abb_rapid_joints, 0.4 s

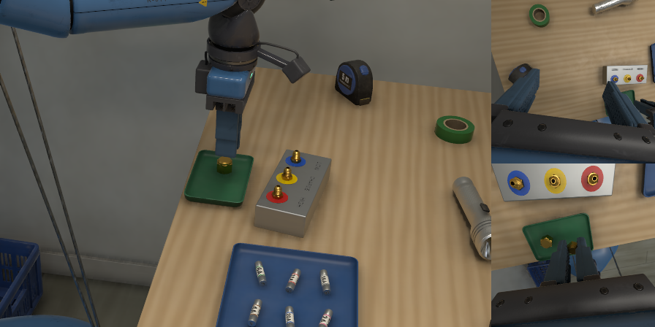R joints -37 12 77 0 -89 -146, 421 44 84, 0 0 -100, 5 -100 0, 14. L joints 15 10 107 15 -99 154, 542 284 251, 36 -17 -92, -28 -96 7, 94. Torso joints 832. Camera 622 -908 654, -15 84 -53, 97 22 7
T_ROB_R: MoveAbsJ [-37.4,12.0,77.2,-0.3,-89.2,-145.6], vmax, fine, tool0;
T_ROB_R: g_MoveTo 14.2;
T_ROB_L: MoveAbsJ [15.5,9.8,107.2,15.2,-98.8,154.0], vmax, fine, tool0;
T_ROB_L: g_MoveTo 94.0;
Set_torso [831.7];

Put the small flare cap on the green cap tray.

T_ROB_R: MoveAbsJ [-38.7,12.4,69.5,0.0,-82.0,-144.2], vmax, fine, tool0;
T_ROB_R: g_MoveTo 0.2;
T_ROB_L: MoveAbsJ [15.5,9.7,107.3,15.3,-98.8,154.0], vmax, fine, tool0;
